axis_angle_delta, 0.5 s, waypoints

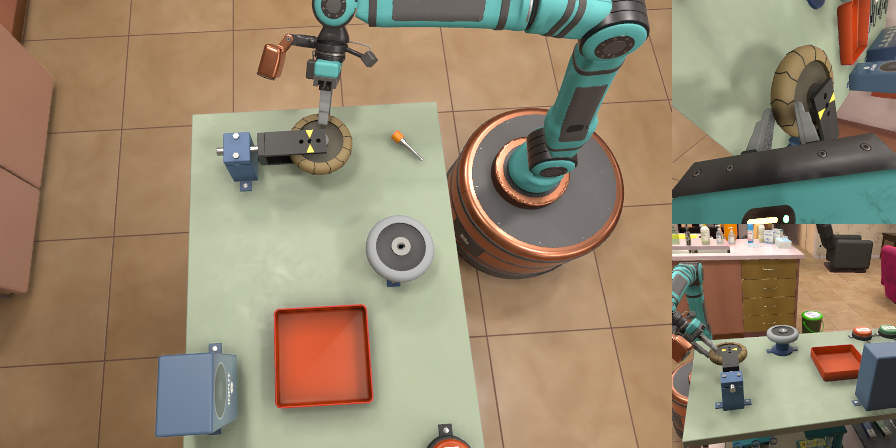R 741 245 1084, -2 71 -70, -2 70 71, 29. Camera 633 750 1996, 4 -28 -96, -99 -17 0

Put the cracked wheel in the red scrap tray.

position: -8.4 -4.0 0.7; rotation: 0.52 0.05 0.85 0.3; gripper: 0.0
